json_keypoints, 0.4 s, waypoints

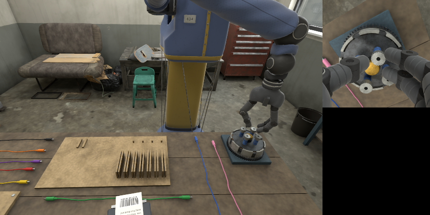R 689 193 130, 1 1 -100, 49 87 1, 20, tips 0 -21 176, 15 21 178, -15 20 178. Base. Camera 1228 -190 579, -82 -1 -57, -2 100 1
{"arm": {"points": [686.9, 192.4, 250.4, 678.9, 175.8, 130.1, 698.2, 210.4, 130.6], "thumb": [0.0, -21.5, 176.1], "index": [15.2, 21.1, 178.2], "middle": [-15.2, 20.3, 177.6]}, "base": [0.0, 0.0, 0.000]}

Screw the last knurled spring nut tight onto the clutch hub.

{"arm": {"points": [689.8, 192.6, 250.7, 695.3, 173.7, 130.5, 686.6, 213.8, 130.8], "thumb": [0.0, -22.3, 176.1], "index": [15.2, 21.8, 178.2], "middle": [-15.2, 21.1, 177.6]}, "base": [0.0, -0.1, 0.000]}
